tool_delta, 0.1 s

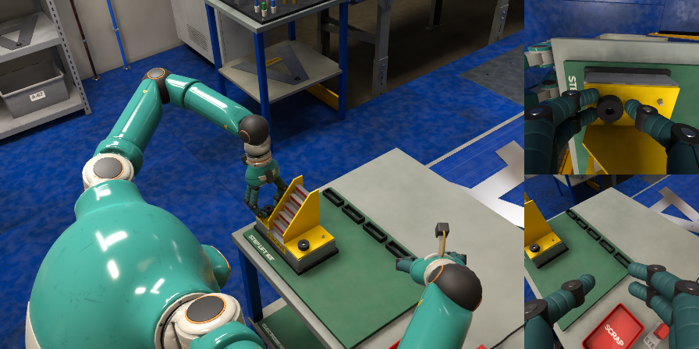R 242 781 655, 9 64 76, 99 -1 -12, 34, tips 0 -26 145, 12 25 146, -12 26 146. L -63 950 1005, 7 99 -7, 84 -2 54, 27, tips 0 23 146, 12 -21 146, -12 -21 146. Base. Camera 1038, -5 64 77, 100 8 0

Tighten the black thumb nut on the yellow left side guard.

R500500500t500501500i500500500m500500500 L500500500500510500501t500499500i500500500m500500500 B500500500
